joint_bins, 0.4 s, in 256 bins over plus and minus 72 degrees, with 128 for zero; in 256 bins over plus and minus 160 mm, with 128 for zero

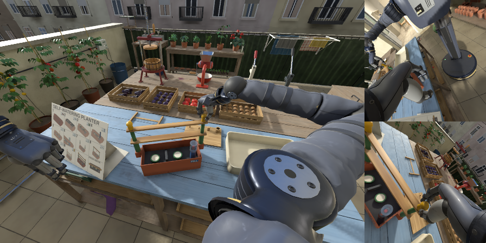R joints 87 112 -85 127 70 -57 33, 385 -493 284, 4 -5 -100, 98 -21 5, 18, tips 15 30 124, 24 62 125, 6 64 125, -10 43 56, -22 41 51. L joints 94 18 -89 64 130 -100 -96, 522 52 315, 0 0 -100, 84 54 0, 31, tips 16 -24 125, 24 -70 126, 6 -70 125, -10 -40 66, -21 -39 59. Torso joints 762. Base. Head -46 40. Camera 109 -61 682, 53 -55 -65, -72 -69 0

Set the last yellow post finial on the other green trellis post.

128 128 128 128 128 128 128 72 127 119 129 129 135 129 128 135 129 128 128 128 128 128 128 128 128 128 128 128 128 128 83 128 128 128 128 128 128 128 128 128 128 128 128 128 128 128 128 128 128 128 128 128
